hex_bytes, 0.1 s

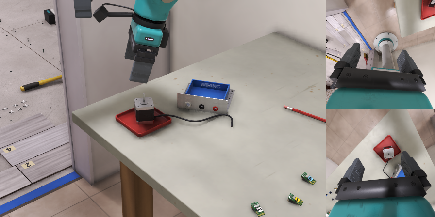R -58 553 1042, -26 96 -4, -15 0 99, 93. L -194 497 1252, 0 100 0, 9 0 -100, 94. Camera 1478, 0 54 84, 100 0 0

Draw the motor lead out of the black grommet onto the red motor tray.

8057FE80080080080001B800801800800800800000
